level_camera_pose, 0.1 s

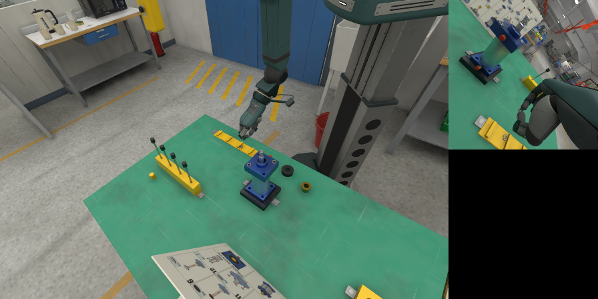R 28 544 575, -15 99 6, -72 -7 -69, 1, tips 18 34 106, 18 57 108, 7 43 65. Base. Camera 645, -8 72 69, 99 11 0
R507636394485599506428493431001t500500500i500500500m500500500 B500500500

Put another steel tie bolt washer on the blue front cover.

R507625390486599505428493431000t501504499i501497499
